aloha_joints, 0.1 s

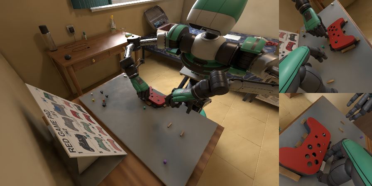R joints 92 59 -76 104 111 -68 -50, 505 -149 46, 1 0 -100, 2 100 0, 20, tips 15 23 125, 15 72 126, 6 44 71, -10 41 63, -22 40 56. L joints 113 52 -89 107 112 -62 -28, 503 73 116, 0 0 -100, -16 99 0, 78, tips 15 0 124, 24 -93 125, 6 -94 125, -10 -40 66, -21 -39 60. Torso joints 133. Base. Camera 913 213 564, -54 -52 -67, -68 73 -2
[1.973, 0.900, -1.553, 1.869, 1.963, -1.074, -0.494, 0.81, 0.015, 0.000, 0.124, 0.024, -0.093, 0.125, 0.006, -0.094, 0.125, -0.010, -0.040, 0.066, -0.021, -0.039, 0.060, 1.610, 1.037, -1.320, 1.817, 1.934, -1.191, -0.865, 0.21, 0.015, 0.023, 0.125, 0.015, 0.072, 0.126, 0.006, 0.044, 0.071, -0.010, 0.041, 0.063, -0.022, 0.040, 0.056, 0.133, 0.000, 0.000, 0.000]

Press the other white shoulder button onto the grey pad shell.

[1.973, 0.900, -1.553, 1.869, 1.963, -1.074, -0.495, 0.82, 0.015, 0.000, 0.124, 0.024, -0.093, 0.126, 0.006, -0.093, 0.125, -0.010, -0.040, 0.066, -0.021, -0.039, 0.060, 1.626, 1.035, -1.306, 1.817, 1.943, -1.212, -0.852, 0.21, 0.015, 0.023, 0.125, 0.015, 0.071, 0.126, 0.006, 0.044, 0.073, -0.010, 0.041, 0.064, -0.021, 0.040, 0.058, 0.133, 0.000, 0.000, 0.000]
